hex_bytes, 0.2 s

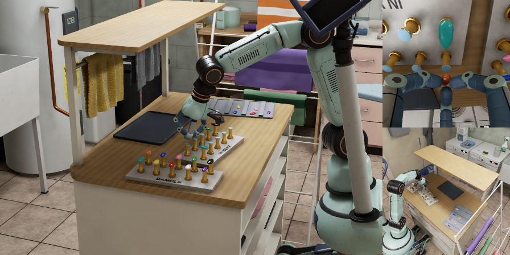R -13 670 1657, -29 95 16, -83 -16 -53, 9, tips 0 -15 133, 11 8 133, -7 4 129. Base. Camera 1600, 0 36 93, 100 0 0

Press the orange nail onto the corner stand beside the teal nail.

80B7F08208227F7840FFF800800800800800800800800800800800800
